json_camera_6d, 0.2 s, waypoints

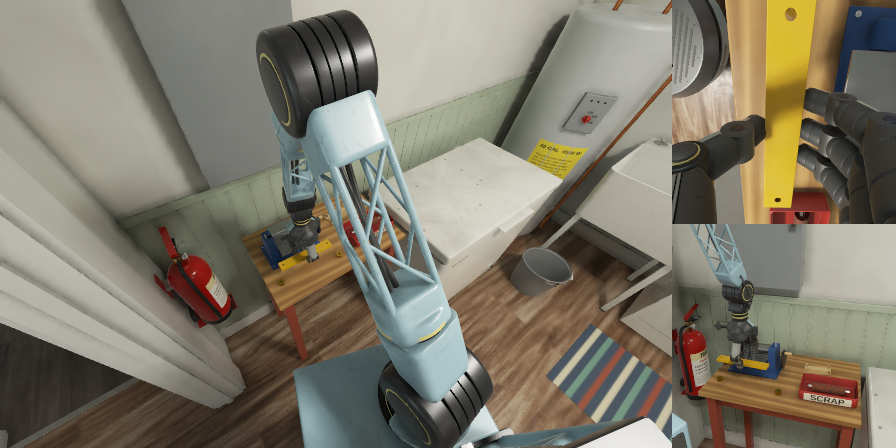R -111 107 967, -1 66 75, -55 -63 55, 26, tips 0 -27 175, 30 23 178, 0 22 178, -30 22 178. Camera 917, 0 -67 -75
{"arm": {"position": [-0.111, 0.107, 0.967], "rotation": [-0.836, 0.407, -0.368, -0.549, -0.627, 0.553], "gripper": 0.026, "thumb": [0.000, -0.027, 0.175], "index": [0.030, 0.023, 0.178], "middle": [0.000, 0.022, 0.178], "ring": [-0.030, 0.022, 0.178]}}

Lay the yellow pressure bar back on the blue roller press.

{"arm": {"position": [-0.132, 0.063, 0.965], "rotation": [-0.837, 0.407, -0.367, -0.548, -0.626, 0.555], "gripper": 0.011, "thumb": [0.000, 0.000, 0.164], "index": [0.030, 0.008, 0.173], "middle": [0.000, 0.007, 0.173], "ring": [-0.030, 0.006, 0.172]}}
